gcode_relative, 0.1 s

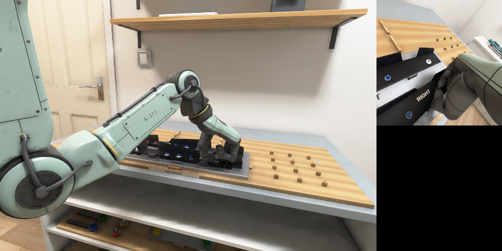R 520 -108 33, 4 8 -100, 73 -69 -3, 1, tips 22 40 129, 24 69 131, 8 53 85, -13 49 75. Base. Camera -8 -375 312, 78 56 -27, 59 -81 3

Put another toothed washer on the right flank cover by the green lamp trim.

G91 G1 X0.0 Y0.0 Z0.0 A0.0 B0.0 C0.0 S2.3
M100 (thumb) 0.0 -1.0 0.0
M100 (index) 0.0 1.0 0.0
